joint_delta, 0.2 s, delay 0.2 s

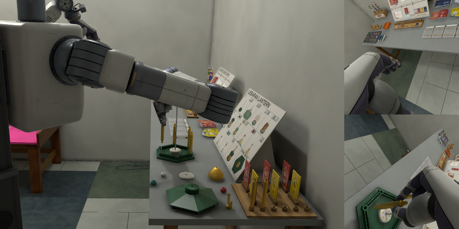R joints 68 39 -78 110 57 -59 8, 537 -57 149, 17 -10 -98, 50 87 0, 1, tips 15 35 124, 16 57 125, 7 45 63, -10 42 56, -22 42 51. L joints 64 64 -23 112 70 -104 31, 503 368 404, 0 0 -100, -100 0 0, 96, tips 15 12 123, 21 -106 124, 4 -106 125, -13 -107 122, -28 -104 102. Torso joints 695. Base. Camera -420 -868 528, 75 60 -27, 63 -77 4

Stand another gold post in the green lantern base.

R489393487362475530474499t501512496i502489497m500500500r500500500l500500500 L500500500501501500502500 B500500500
